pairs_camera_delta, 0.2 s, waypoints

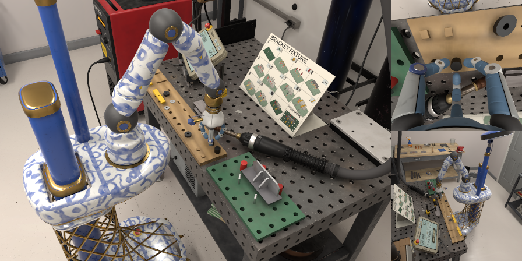R 64 32 1444, -1 75 67, 15 -66 74, 32, tips 0 -25 146, 21 12 147, -21 12 147. Base. Camera 1031, 0 -75 -66

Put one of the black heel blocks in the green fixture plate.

position x=+0 y=+9 z=+6 rotation rx=-0.5 ry=-0.4 rz=-0.4 grip=-8 thumb thumb_x=+0 thumb_y=+4 thumb_z=+0 index index_x=-5 index_y=-2 index_z=+0 middle middle_x=+5 middle_y=-2 middle_z=+0
